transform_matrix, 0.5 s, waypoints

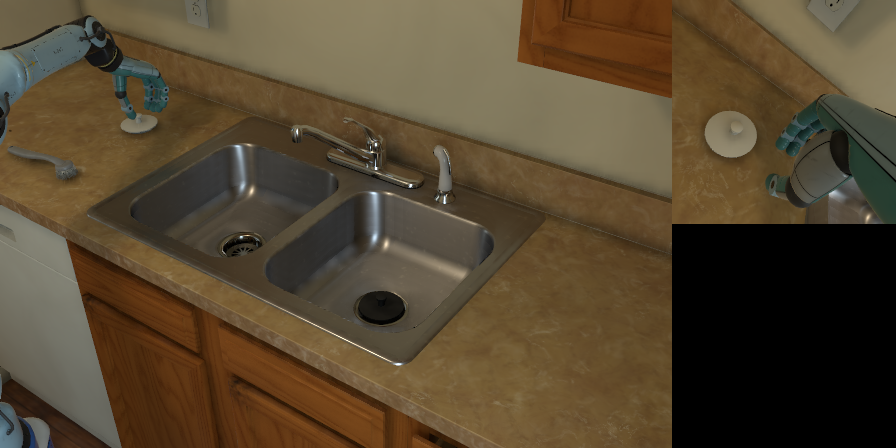R 565 735 1008, 1 0 -100, 72 69 1, 35, tips 18 29 148, 25 82 149, 5 83 149, -15 82 145, -33 85 130. Camera 821 -1156 1907, 9 82 -56, 99 -14 -4
matrix: -0.694 0.720 0.011 0.565 0.720 0.694 0.001 0.735 -0.007 0.009 -1.000 1.008; gripper: 0.035; thumb: 0.018 0.029 0.148; index: 0.025 0.082 0.149; middle: 0.005 0.083 0.149; ring: -0.015 0.082 0.145; little: -0.033 0.085 0.130

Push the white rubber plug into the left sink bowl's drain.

matrix: -0.707 0.707 0.002 0.524 0.707 0.707 -0.001 0.795 -0.002 0.001 -1.000 1.007; gripper: 0.036; thumb: 0.018 0.028 0.148
